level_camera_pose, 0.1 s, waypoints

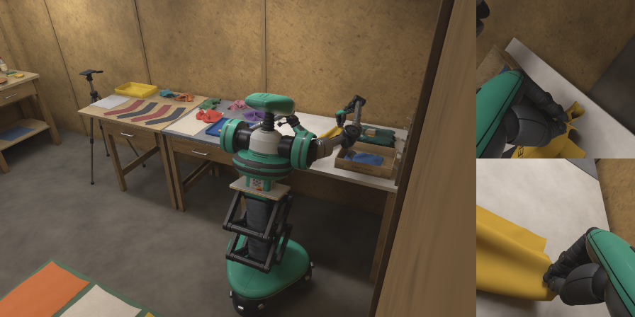R 603 1051 2029, 1 100 -2, -64 2 77, 0, tips 12 45 123, 21 48 125, 1 52 127, -12 47 121, -28 49 109. L 320 1063 1790, 6 100 1, -66 3 75, 0, tips 13 -40 125, 22 -50 126, 2 -48 126, -12 -47 122, -28 -49 110. Base. Camera 1164, -3 53 85, 100 5 0
R651763757501600498436502577000t500500500i500500500m500500500r500500500l500500500 L580766697506600501434503575000t500500500i500500500m500500500r500500500l500500500 B500500500

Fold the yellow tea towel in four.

R645767763501600498436502577000t506526486i498483492m504488493l501500500 L577773701506600501434503575000t506466483i498519491m503511494 B501500501
